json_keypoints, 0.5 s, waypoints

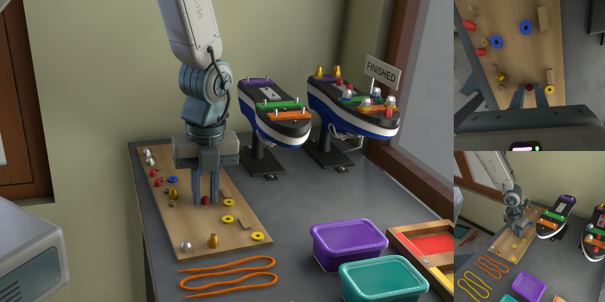R 476 -120 784, 0 0 -100, 71 -70 0, 21. Base. Camera -107 -527 1229, 76 47 -44, 54 -84 3
{"arm": {"points": [475.4, -119.6, 903.7, 461.4, -105.6, 783.6, 490.4, -134.2, 783.8]}, "base": [0.0, 0.0, 0.000]}

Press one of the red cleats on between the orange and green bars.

{"arm": {"points": [475.7, -119.6, 902.4, 469.1, -112.9, 782.4, 483.3, -126.9, 782.5]}, "base": [0.3, 0.0, 0.000]}
